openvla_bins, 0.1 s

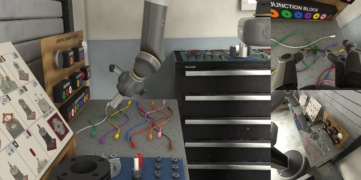R -81 49 1245, -48 57 67, 40 -54 74, 2, tips 0 -15 159, 30 95 176, 0 11 161, -30 94 176. Base. Camera 411, -3 -97 -24

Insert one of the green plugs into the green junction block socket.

119 130 119 128 119 126 1 128 128 128 128 128 128 128 128 128 128 128 128 128 128 128
